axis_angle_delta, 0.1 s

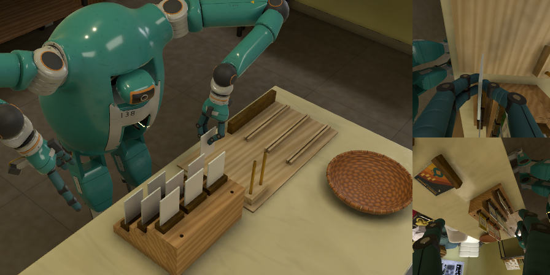R 379 -391 1094, 22 42 -88, -89 45 -1, 126, tips 0 -75 146, 12 74 147, -12 74 147. L 310 150 884, -2 -20 -98, 99 9 -4, 0, tips 0 7 145, 12 -8 146, -12 -8 146. Base. Camera 1231 -852 2025, -52 56 -64, 70 71 5

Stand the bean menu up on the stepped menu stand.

right position: 0.0 0.0 0.0; rotation: 0.91 -0.42 0.06 0.1; thumb: 0.0 0.0 0.0; index: 0.0 0.0 0.0; middle: 0.0 0.0 0.0
left position: 0.0 -5.4 0.4; rotation: -0.97 -0.22 0.12 0.3; thumb: 0.0 -2.4 -1.4; index: 0.0 1.8 -0.9; middle: 0.0 1.8 -0.9
base: 0.0 0.0 0.0
